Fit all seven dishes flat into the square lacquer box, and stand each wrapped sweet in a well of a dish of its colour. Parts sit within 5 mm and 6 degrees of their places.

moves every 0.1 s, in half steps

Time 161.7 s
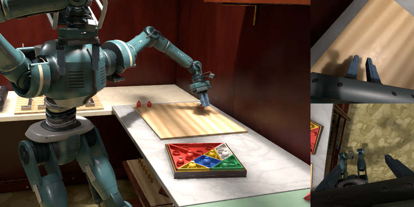C515 R439553518500600499433500426110e367515510 L566634721530590469428500431019e489544721

L498502634502460501500
L499500630500460500500
L500500620500464500500
L500502599502470501500
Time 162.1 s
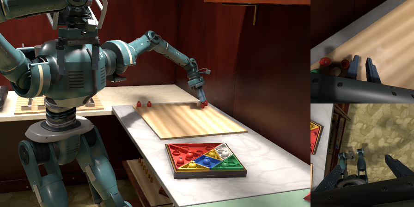C515 R439553518500600499433500426110e367515510 L565634748537590479450500413019e489550722

L502502572502478501500
L501502544500486500500
L500504521
L500504508
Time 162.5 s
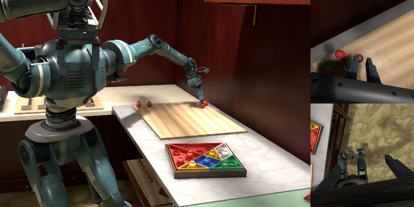C515 R439553518500600499433500426110e367515510 L565635756538591482458500409019e492554722

hold
hold
L503502505502498501500
L506504508
L505510506
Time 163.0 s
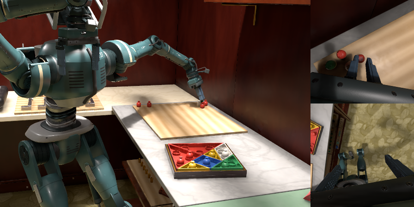C515 R439553518500600499433500426110e367515510 L566635757538591483458500409019e493555721

L503514503
L502520501
L500520500
L500516500
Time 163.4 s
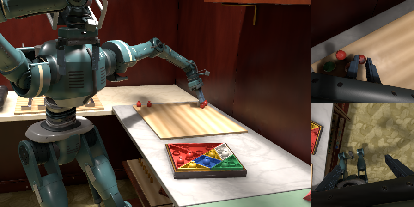C515 R439553518500600499433500426110e367515510 L566639757538591483458500409019e495558721

L500510500
L500506500
hold
hold
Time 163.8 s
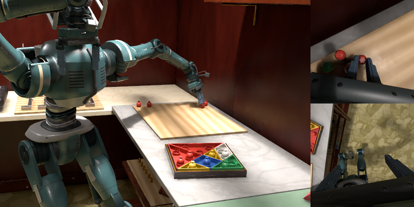C515 R439553518500600499433500426110e367515510 L566640757538591483458500409019e495559721

hold
L500500500500500500481
hold
hold
hold
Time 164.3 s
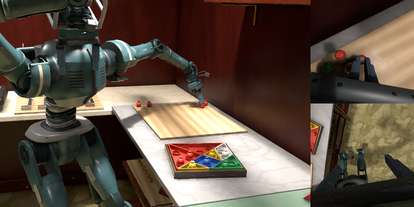C515 R439553518500600499433500426110e367515510 L566640757538591483458500409012e495559721

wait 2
L500490500
L500476500
L498456499
L499444497
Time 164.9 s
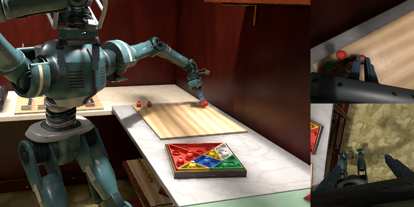C515 R439553518500600499433500426110e367515510 L566636757538591483458500409012e493556721

L497450489500504500500
L496466472498512499500
L492484445498522499500
L488494419500532500500
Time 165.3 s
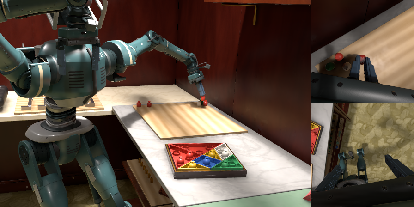C515 R439553518500600499433499426110e367515510 L566628751537591479451500413012e489549722

L484498392500544500500
L481500374500552500500
L480500364500556500500
L480500364500556500500
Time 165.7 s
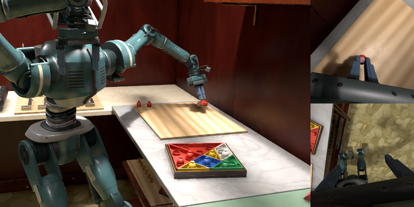C515 R439553518500600499433499426110e367515510 L562628726527591469423501436012e485541722

L479500361498556499500
L479500361497556501500e508498496
L480500364499556502500
L480500364500554500500
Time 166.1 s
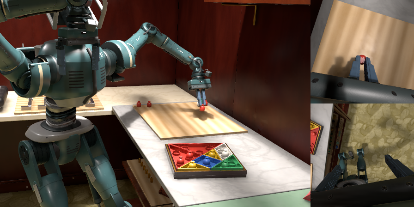C515 R439553518500600499433499426110e367515510 L558628696512591460404500472012e487540720

L481500362500554500500
L479500361500556500500
L478500363499556502500
L479500361497556501500
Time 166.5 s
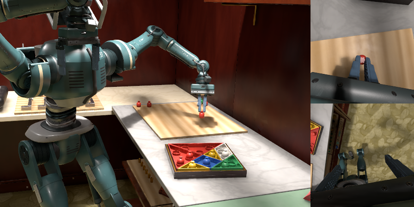C515 R439553518500600499433500426110e367515510 L553628667494591459401500513012e496544717

L480498364498554499500
L481498362498554499500
L480500364500554500500
L480500364500556500500
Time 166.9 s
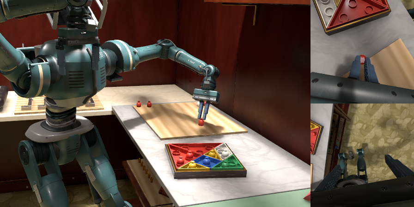C515 R439553518500600499433500426110e367515510 L549628638478591464414500551012e510562710

L481498362498556499500e575624402
L478498363498554499500e569602379
L478500365501554498500e559580366
L480502372501552498500e549556358
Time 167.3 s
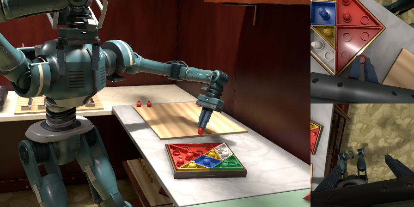C515 R439553518500600499433500426110e367515510 L546628609466591475442500581012e525584686

L483504394500542500500
L486510418500532500500
L491524449498520499500
L496536472498512499500
